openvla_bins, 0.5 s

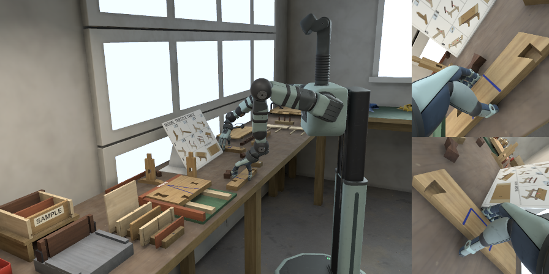R 129 67 2212, 4 97 25, -52 24 -82, 74, tips 13 -4 105, 18 85 105, 3 81 105, -11 80 102. L 179 198 1707, 3 97 25, 88 10 -47, 53, tips 12 -5 104, 18 -71 105, 4 -71 105, -11 -71 102. Base. Camera 642, -4 -97 -25

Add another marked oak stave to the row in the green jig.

128 128 128 128 128 128 212 128 134 128 128 128 128 128 129 128 128 132 128 128 128 128 128 128 128 109 131 102 122 127 141 126 128 137 127 127 133 128 128 128 128
